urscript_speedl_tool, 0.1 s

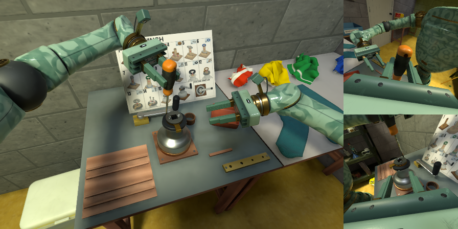R 123 357 351, -96 28 -1, -1 0 100, 44. L -7 227 348, 65 26 -71, -74 3 -67, 32. Base. Head 6 46. Camera 1297, 0 72 70, 100 0 0

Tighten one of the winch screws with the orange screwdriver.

speedl(in_tool([0.000, 0.000, 0.000, 0.00, 0.00, 0.00]), a=5) # right
rq_move(153) # right
speedl(in_tool([-0.002, 0.004, -0.006, -0.03, 0.06, 0.05]), a=5) # left
rq_move(203) # left
set_base([0.000, 0.000, 0.00])
set_head([0.00, 0.00])
